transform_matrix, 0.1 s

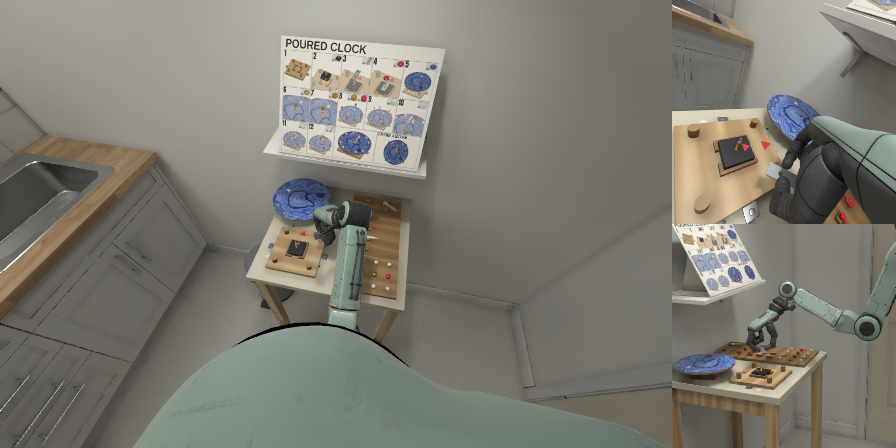R 608 -130 75, -2 13 -99, 99 13 0, 6, tips 22 37 129, 24 71 131, 8 54 76, -13 51 67. Base. Head -17 53. Camera 101 -22 822, 58 -18 -80, -30 -96 0
matrix: -0.134 0.991 -0.019 0.608 0.983 0.135 0.125 -0.130 0.127 -0.002 -0.992 0.075; gripper: 0.006; thumb: 0.022 0.037 0.129; index: 0.024 0.071 0.131; middle: 0.008 0.054 0.076; ring: -0.013 0.051 0.067
base: 0.000 0.000 0.000
head: -0.300 0.920

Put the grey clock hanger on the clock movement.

matrix: -0.391 0.919 -0.059 0.613 0.910 0.395 0.126 -0.101 0.139 -0.005 -0.990 0.074; gripper: 0.000; thumb: 0.022 0.043 0.126; index: 0.025 0.066 0.127; middle: 0.008 0.055 0.076; ring: -0.013 0.051 0.068
head: -0.298 0.920
